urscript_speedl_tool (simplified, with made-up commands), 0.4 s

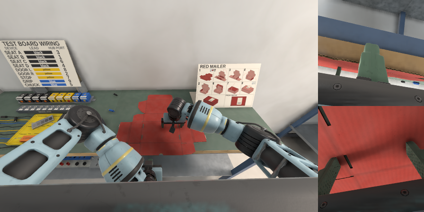R 80 573 404, 0 98 19, -100 0 -1, 104. L -43 600 203, 0 71 71, -100 1 -1, 0. Base. Head -1 45. Camera 589, 0 70 71, 100 0 0

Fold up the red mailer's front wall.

right: speedl(in_tool([0.000, 0.000, 0.000, 0.00, 0.00, 0.00]), a=5)
right: rq_move(14)
left: speedl(in_tool([-0.088, 0.000, -0.014, 0.01, 0.02, 0.01]), a=5)
left: rq_move(255)
set_base([0.000, 0.000, 0.000])
set_head([0.00, 0.00])
